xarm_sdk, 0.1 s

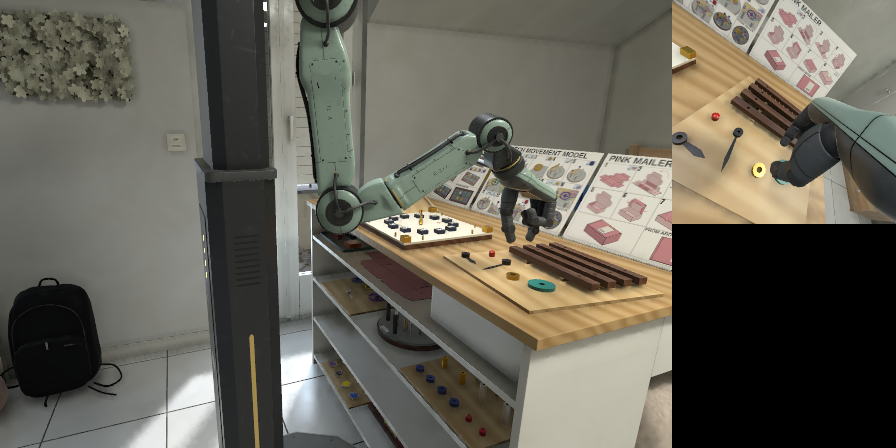R 501 -136 114, 0 0 -100, 99 -12 0, 17, tips 19 31 148, 20 81 150, 8 52 89, -13 48 80. Base. Camera -231 -804 371, 37 90 -25, 93 -38 0
arm.set_servo_cartesian([501.2, -136.0, 113.6, 180.0, -0.2, 83.0])
arm.set_gripper_position(124)
arm.move_thumb(19.3, 30.9, 148.5)
arm.move_index(20.4, 81.4, 150.1)
arm.move_middle(8.0, 52.2, 89.5)
arm.move_ring(-13.4, 48.5, 79.9)
base.move(0.0, 0.0, 0.0)

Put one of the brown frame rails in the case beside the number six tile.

arm.set_servo_cartesian([513.9, -138.8, 109.0, 180.0, -0.2, 83.0])
arm.set_gripper_position(121)
arm.move_thumb(19.7, 31.5, 149.1)
arm.move_index(20.3, 81.1, 150.1)
arm.move_middle(8.0, 52.2, 89.6)
arm.move_ring(-13.4, 48.5, 80.0)
base.move(0.1, 0.0, 0.0)
